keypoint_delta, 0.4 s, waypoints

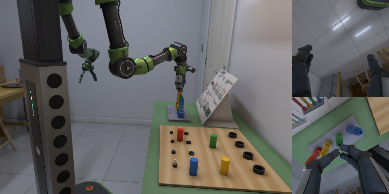R 212 265 1184, 0 100 -6, -54 -5 -84, 0, tips 0 -9 145, 12 7 147, -12 5 146. L -491 335 1744, 0 100 0, -70 0 -71, 126, tips 0 75 145, 12 -74 147, -12 -74 147. Base. Camera 433, 1 26 97, 100 -2 0

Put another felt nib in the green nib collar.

R498504498505500502505501502t500500500i500497499m500500500 L501500500499500500499500500 B500500500
